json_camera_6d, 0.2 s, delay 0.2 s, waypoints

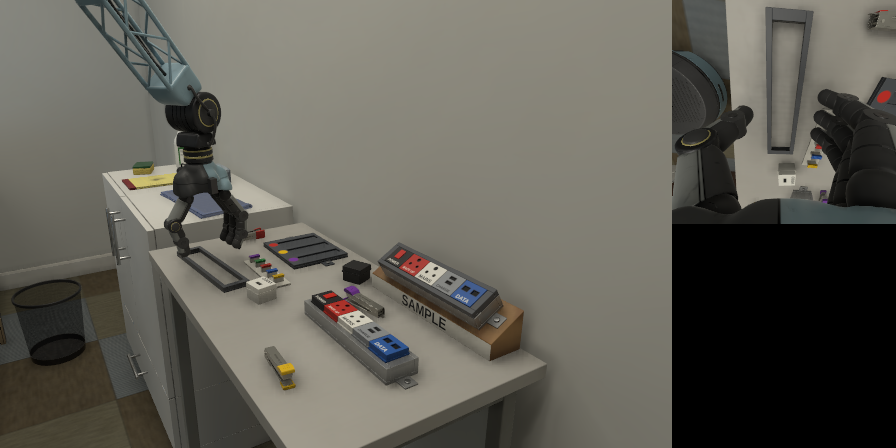R -279 37 1141, 3 94 33, 79 -22 57, 84, tips 0 -55 176, 30 52 178, 0 52 178, -30 53 178. Camera 459, -1 -95 -32
{"arm": {"position": [-0.279, 0.037, 1.141], "rotation": [-0.608, -0.245, 0.755, 0.793, -0.218, 0.569], "gripper": 0.084, "thumb": [0.000, -0.055, 0.176], "index": [0.030, 0.052, 0.178], "middle": [0.000, 0.052, 0.178], "ring": [-0.030, 0.053, 0.178]}}

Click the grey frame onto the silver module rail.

{"arm": {"position": [-0.279, 0.044, 1.143], "rotation": [-0.609, -0.247, 0.754, 0.793, -0.218, 0.569], "gripper": 0.078, "thumb": [0.000, -0.051, 0.176], "index": [0.030, 0.048, 0.178], "middle": [0.000, 0.049, 0.178], "ring": [-0.030, 0.049, 0.178]}}
